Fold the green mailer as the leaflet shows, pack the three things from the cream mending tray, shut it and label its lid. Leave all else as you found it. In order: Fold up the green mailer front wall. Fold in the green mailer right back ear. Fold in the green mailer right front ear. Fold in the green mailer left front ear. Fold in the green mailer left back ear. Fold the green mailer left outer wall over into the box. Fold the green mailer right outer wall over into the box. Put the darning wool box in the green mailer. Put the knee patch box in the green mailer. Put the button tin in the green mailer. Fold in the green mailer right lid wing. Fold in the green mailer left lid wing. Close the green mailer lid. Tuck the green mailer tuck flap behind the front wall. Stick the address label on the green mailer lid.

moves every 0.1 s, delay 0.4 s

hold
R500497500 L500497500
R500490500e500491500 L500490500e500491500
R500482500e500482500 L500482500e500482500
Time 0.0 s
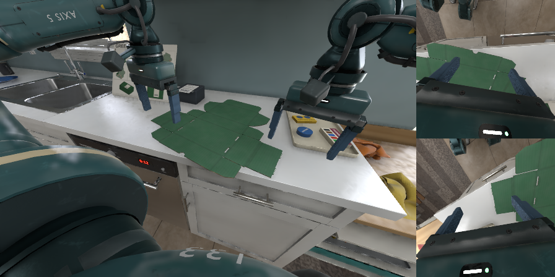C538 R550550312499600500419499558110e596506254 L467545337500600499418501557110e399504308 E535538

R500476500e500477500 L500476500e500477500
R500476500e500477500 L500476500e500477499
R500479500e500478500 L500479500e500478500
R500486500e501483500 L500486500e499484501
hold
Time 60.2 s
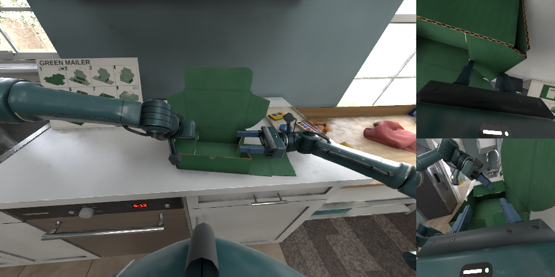C539 R524572340400500504504499600064e619559278 L479578350513576563401508511048e401518298 E498540

hold
hold
hold
hold
hold
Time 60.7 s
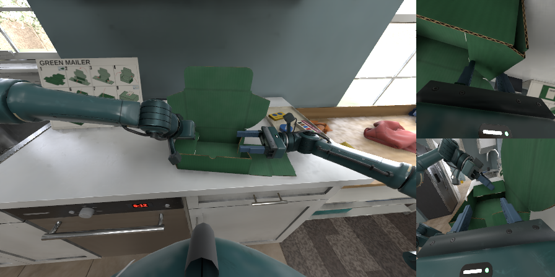C539 R524572340400500504504499600064e619559278 L479578350513576563401508511046e401518298 E498540

hold
hold
hold
hold
hold
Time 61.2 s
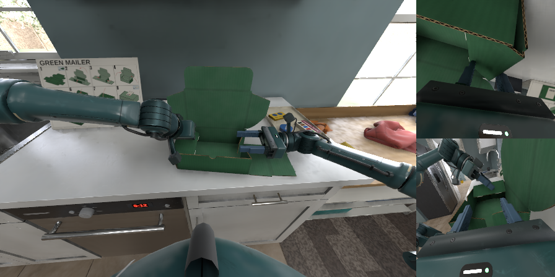C539 R524572340400500504504499600064e619559278 L479578350513576563401508511044e401518298 E498540

hold
hold
hold
hold
hold
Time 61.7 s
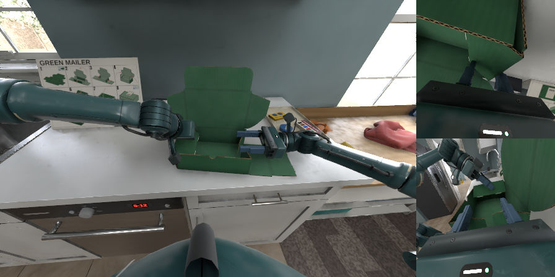C539 R524572340400500504504499600064e619559278 L479578350513576563401508511042e401518298 E498540

hold
hold
hold
hold
hold
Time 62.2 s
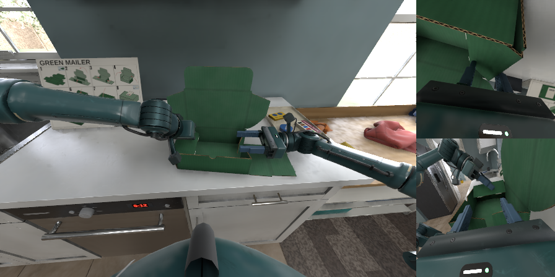C539 R524572340400500504504499600064e619559278 L479578350513576563401507511041e401518298 E498540

hold
hold
hold
hold
hold
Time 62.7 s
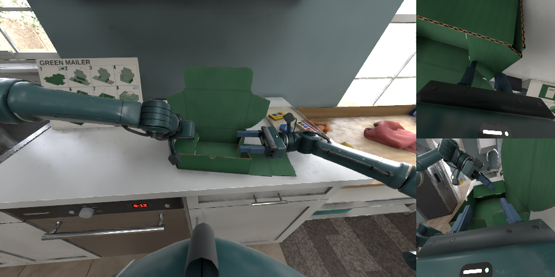C539 R524572340400500504504499600064e619559278 L479578350512576563401507511039e401518298 E498540

hold
hold
hold
hold
hold
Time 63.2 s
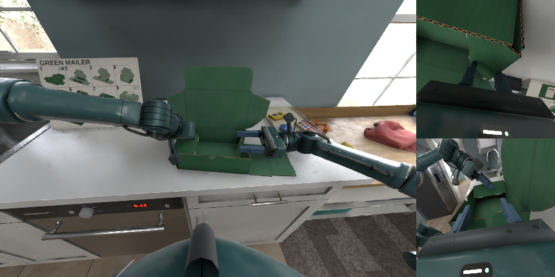C539 R524572340400500504504499600064e619559278 L478578350512576564401507511037e401518298 E498540

L486524509496497507490
L493509506499498505480
L495505504499499504500
hold
hold
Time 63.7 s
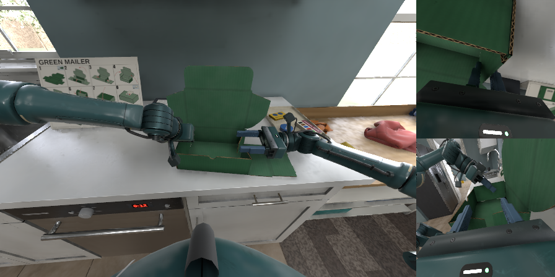C539 R524572339400500503503499600066e620559277 L476583350508578562400503509022e402519298 E498540

R499501501500500500500 L500501501500500500500
hold
R500501501
hold
hold
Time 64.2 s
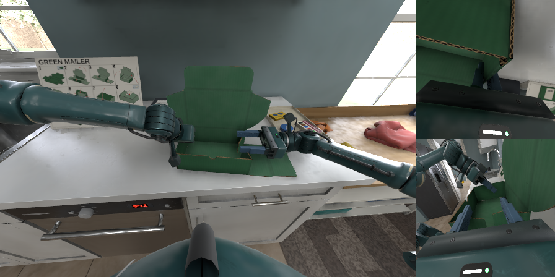C539 R524572339400500503503499600066e620559276 L477583350508578562401502510009e403519298 E498540

hold
hold
hold
hold
hold
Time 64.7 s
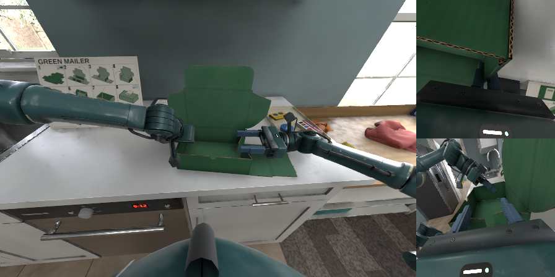C540 R524572339400500503503499600066e620559276 L477583350507578562400501510008e403518298 E498540

hold
hold
L500501501499500499507
L500503501499500500500
L500506501499499500507
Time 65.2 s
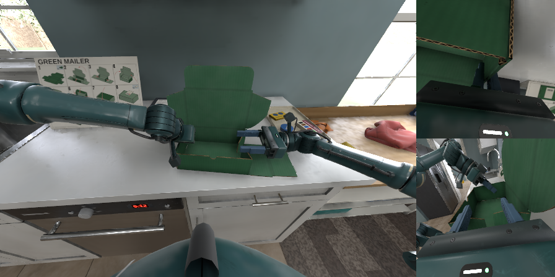C540 R524572339400500503503499600066e620559276 L477583350507578562400501510008e403518298 E498540

L500511500
L500515500
L500518500499500501500
L500519500498500501507
L500518500
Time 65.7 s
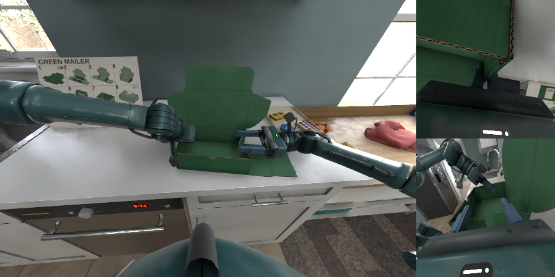C539 R524572339400500503503499600066e620559276 L477583351507579561400501510009e403519298 E498540

L500516500
L500515500
L500516500
L501517500
L501519500
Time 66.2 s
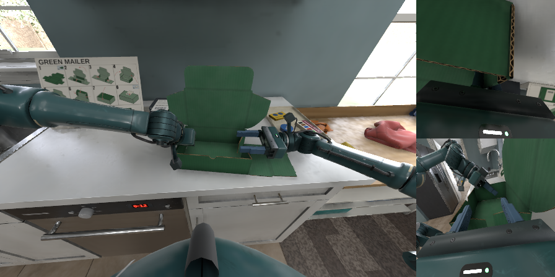C539 R524572339400500503503499600066e620559277 L476587351506578563400500510009e404521299 E498540

L501520500
L501521500
L500522500
hold
hold
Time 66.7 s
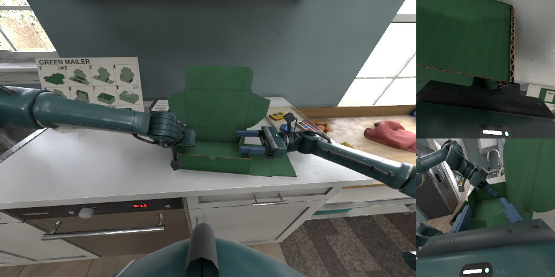C539 R524572339400500503503499600067e620559277 L476588351506579562400500509009e404521300 E498540

R500494502 L501513501501500500490
R500486502 L501508501
R502478502501500499500 L501507501
R506477501502499497460
R518484499508497489460
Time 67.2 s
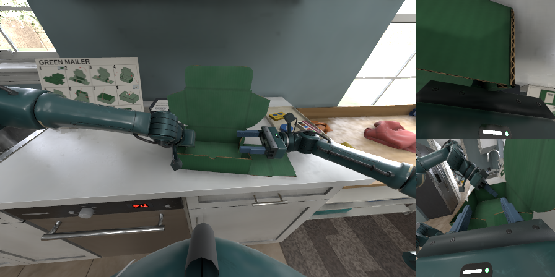C539 R524571339400500503503499600067e620559277 L476588351506579560400500509009e404521300 E498540

R530494497515496480460
R537500496518495475460
R538502496519494474460
R539502496519494474463
R538503496519493474500
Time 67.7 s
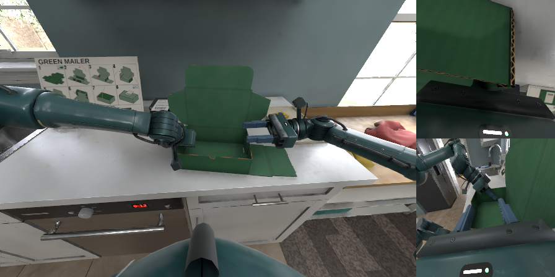C540 R529562338401511501500490599050e622553275 L477588350506579560400500509009e404521299 E498540

R535505496518490474500
R532507497516486475500
R529509499513482476500e498490508
R527510500512479477500
R524511500510478478500
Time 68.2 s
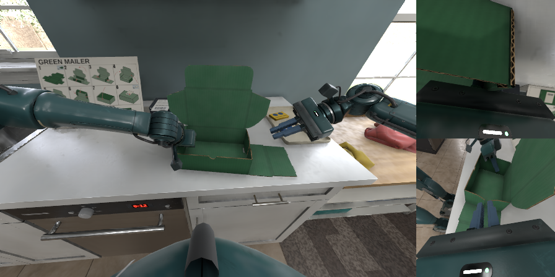C539 R551563335420560503472458587001e628541267 L476588351506579560400500509009e404521300 E498540

R523512499509477478500
R523512500509477477500
R523513500510477477500
R522516500509477478500
R520522499508477479500
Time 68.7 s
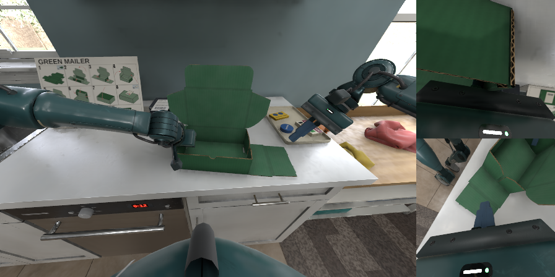C539 R564568335448586497431461562000e626538271 L476588350506579560400500509009e404521299 E498540

R515533500506481482500
R509541500503485486500
R504536500501491491500
R500524501500496496500 L501507501501500499500
R500516501500499498500
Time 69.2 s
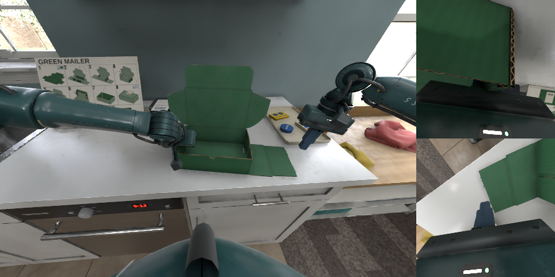C539 R576579334491600500402491518000e624538275 L477588351506579560400500509009e404521300 E498540

R500511501
R500507500
hold
hold
R495502500499497501500e500497501
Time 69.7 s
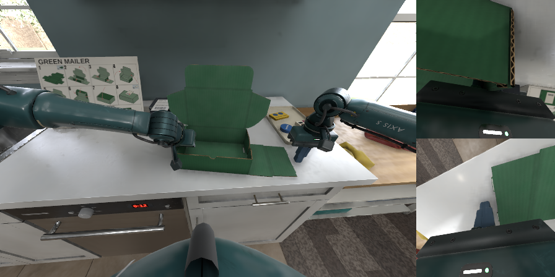C540 R577591334500600500400500509000e624541276 L477588350506580560400500509009e404521299 E498540

R490501500499495500500
R487501501500496500500
R490501501501499500500
R495501501507500500500
R498500501514500500500
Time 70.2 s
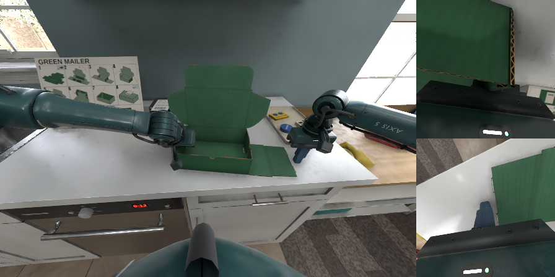C539 R575592334500600500400500506000e623540277 L476588351506580560400500510009e404521299 E498540

R498500501517500500500
R498500501516501500500
R498500501511506502500
R498499501506511505500
R497495501506509512500
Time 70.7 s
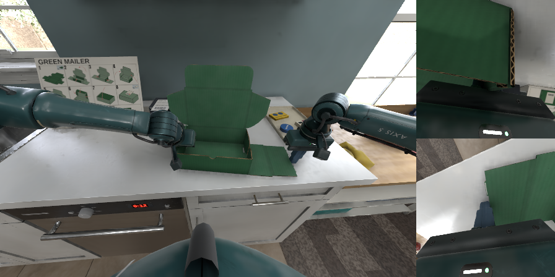C539 R573591334502598518400501505000e625540272 L476588351506580560400500510009e404521299 E498540

R496490502509503518500
R493487502508494519500
R490485503506487516500
R487485503503487511500
R485486503502490508510
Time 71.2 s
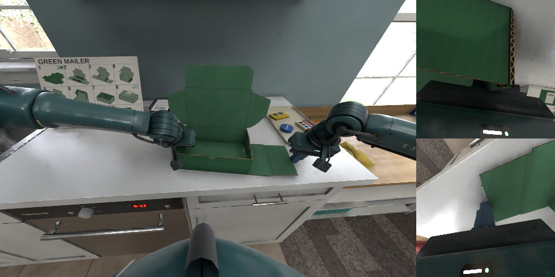C540 R573590334494595532402488516000e628540266 L476588350506580560400500510009e404521299 E498540

R485487503501494505507
R484488503500497503510
R483488503499498502500
R483489503498499501517
R485489502497500500500
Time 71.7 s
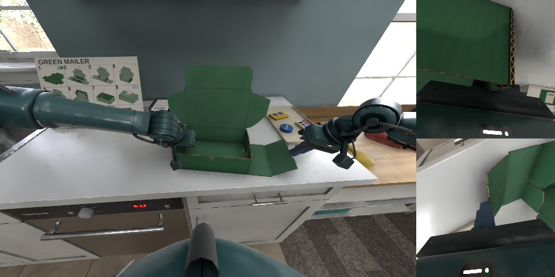C539 R569582335468588536406467498002e631539256 L476588351506580560400500510009e403521299 E498540

R486488502496500500517
R488489502495500499500
R490490502495500498500
R490491502495501498500
R488491503495501498506e491492518
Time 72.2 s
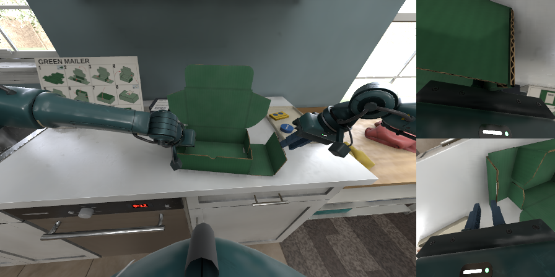C540 R561574336466588533406465498028e630539262 L477588350506580560400500510009e404521299 E498540

R485491503495501497500
R484492503495501496517
R483493503495501495500
R483495502495501495516
R483497502496502495500
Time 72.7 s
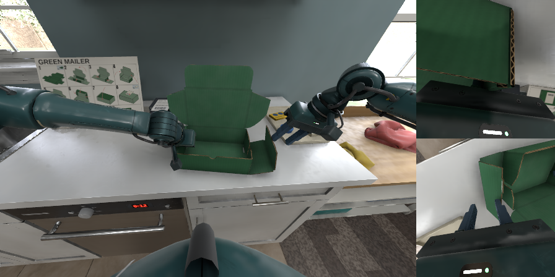C539 R554569337470592524405469502041e624536274 L476588351506580560400500509009e404521299 E498540

R483498502496501495504
R480500503496501495500
R477502503495501494500
R475505503495501493500
R475507503497501491500
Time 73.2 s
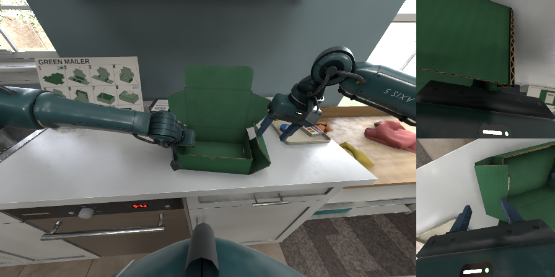C539 R545566337479596517403478506070e616533287 L476588351506580560400500509009e404521299 E498540

R477511503501501490500
R480514504505501491500
R486516505508501493500
R491516507511501494497
R497516510514500496500
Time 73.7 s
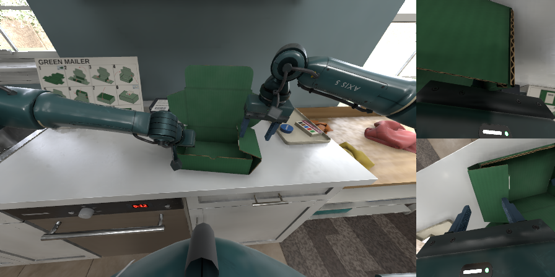C540 R533568338494599512401493509070e602530300 L477588350506580560400500509009e404521299 E498540

R501516511515500498494
R504516510516500498500e507504496
R506516508517500498492e508504495
R507514507517500498500
R509514506515500498485
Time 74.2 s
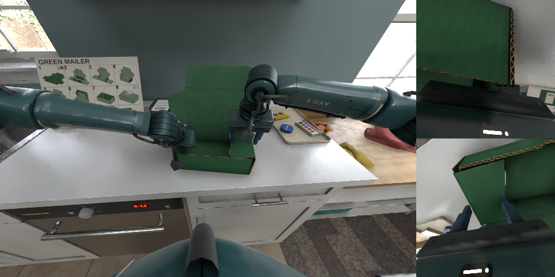C539 R528576342503594533400500510061e598531303 L477588351506580560400501509009e404521299 E498540

R510512506512500498500
R508505504509500499482
R507500502
R510499501501501499469
hold
